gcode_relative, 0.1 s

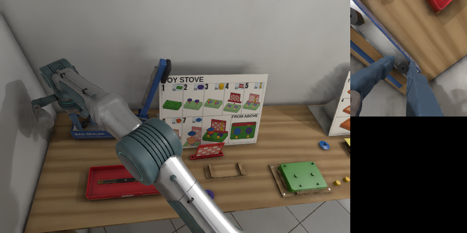R 766 94 83, 0 0 -100, 7 100 0, 34. Base. Camera 219 172 752, 43 -46 -78, -65 -76 9

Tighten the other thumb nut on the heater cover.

G91 G1 X-0.3 Y0.6 Z0.4 A0.0 B0.1 C1.8 S39.1
